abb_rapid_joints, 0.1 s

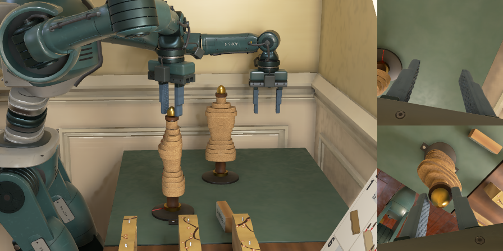R joints 112 43 -108 127 102 -79 29, 345 -142 272, 0 0 -100, 77 -64 0, 32. L joints 74 13 -54 36 -125 95 105, 639 211 181, 0 0 -100, 100 -3 0, 55. Torso joints 435. Base. Camera 330 -1601 644, 4 96 -27, 100 -4 0
T_ROB_R: MoveAbsJ [112.4,43.4,-108.0,126.7,101.9,-79.0,29.3], vmax, fine, tool0;
T_ROB_R: g_MoveTo 32.0;
T_ROB_L: MoveAbsJ [74.0,12.6,-54.1,35.7,-125.1,94.8,105.0], vmax, fine, tool0;
T_ROB_L: g_MoveTo 55.4;
Set_torso [434.6];
Set_base [0.0,0.0,0.0];

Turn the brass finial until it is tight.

T_ROB_R: MoveAbsJ [110.8,43.8,-106.3,126.8,101.1,-80.2,0.7], vmax, fine, tool0;
T_ROB_L: MoveAbsJ [74.0,12.6,-54.1,35.6,-125.1,94.8,104.9], vmax, fine, tool0;
Set_base [-0.2,0.0,0.0];
